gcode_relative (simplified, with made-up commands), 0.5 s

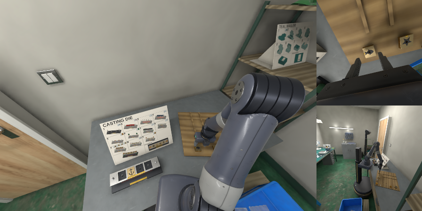R 377 -63 80, 0 1 -100, 14 -99 -1, 54. Base. Head 9 45. Camera 21 165 765, 70 11 -71, 16 -99 0

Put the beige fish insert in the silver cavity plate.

G91 G1 X-0.1 Y-0.3 Z-7.1
